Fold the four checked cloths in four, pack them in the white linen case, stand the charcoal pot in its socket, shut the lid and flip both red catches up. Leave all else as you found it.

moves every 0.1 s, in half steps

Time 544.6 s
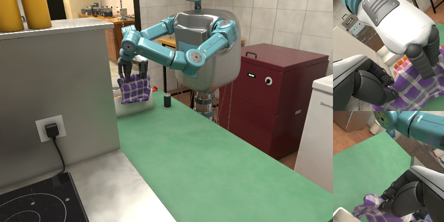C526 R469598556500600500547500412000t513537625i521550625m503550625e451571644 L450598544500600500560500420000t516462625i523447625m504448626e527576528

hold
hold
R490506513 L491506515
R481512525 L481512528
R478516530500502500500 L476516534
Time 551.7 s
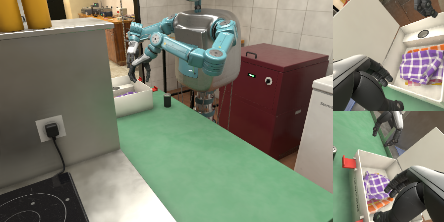C526 R451602617500600500471500404045t515517624i521577625m504576625e445576708 L467603555499600499600500491045t515483625i521423626m504424625e550572513

R502500509 L517500489
hold
L498500501500500497500
hold
hold
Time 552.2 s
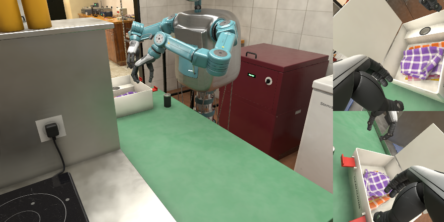C526 R451602618501600500467500405045t515517624i521577625m504576625e445576709 L470603554500600500600500494045t515483625i521423626m504424625e552572512

R494502477499490498500t500506500i500495500m500495500 L507500489500498500500
R488506453500480497500 L515500478
R485508443501476494500t500505500i500495500m500495500 L519502470500498500500
R485510443499476496500i500499500m500499500 L521502471500498500500
R488514446499476496500t500508498i500494499m500497499 L520500474500496500500
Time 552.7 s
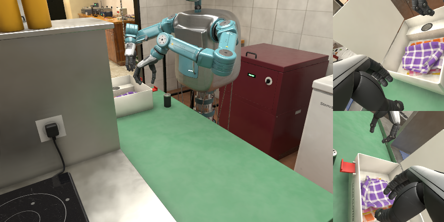C526 R448603607504600500483501401034t515522625i521571625m504571625e443578699 L473603548500600500600500495045t515483625i521423626m504424625e558571510

R489516447499478496500t500501500i500499500m500499500 L523500474
R490516449499478496500t500507498i500495499m500497499 L525500473500498500500
R492518451499476496500t500498501i500501501m500500501 L526500472500496500500
R490520452498478494500 L525500470
R492522451498480494500 L526502472500498500500
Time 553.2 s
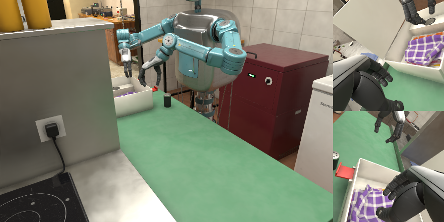C526 R446608594509600501504501400029t515526624i521569626m504569625e442581686 L480603541500600500600500499045t515483625i521423626m504424625e568570508

R493526449499482496500 L530504471500498500500
R495532448501484494500 L535504467500496500500
R496536450501486494500 L538504467
R496538452501484494500 L536504472500498500500
R496540462501484494500 L531502475500498500500
